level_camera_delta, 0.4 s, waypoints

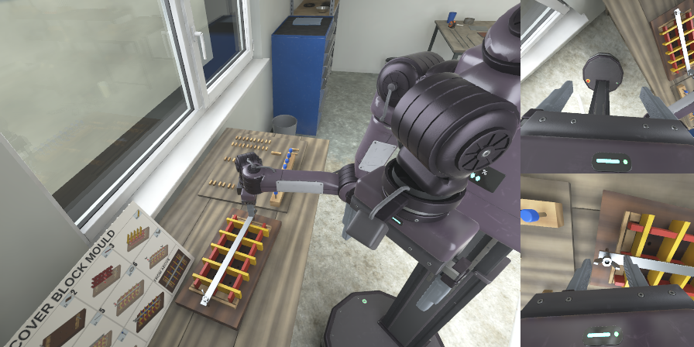R -69 758 667, 0 100 0, -11 0 -99, 52. L 147 334 191, 0 100 0, -55 0 84, 110. Base. Camera 854, -4 66 75, 100 5 0

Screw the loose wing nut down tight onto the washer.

R500500500501398500500 L500500500 B500500500
